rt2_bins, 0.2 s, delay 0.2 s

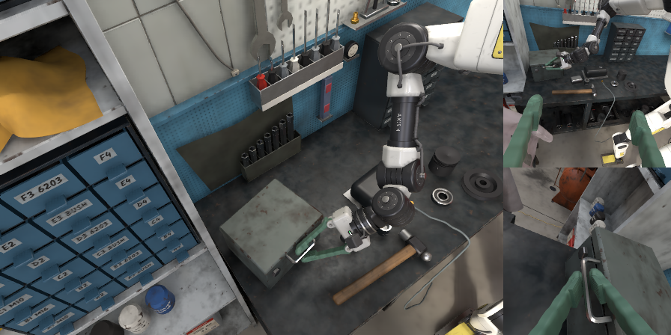R 554 -517 139, 79 -30 -54, 14 -77 63, 8. L 467 86 489, -25 -85 -47, -96 29 -2, 124. Camera 756 -269 950, -24 -55 -80, -84 54 -12

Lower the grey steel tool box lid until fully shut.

0 128 128 126 128 128 128 237 128 128 128 128 128 128 0
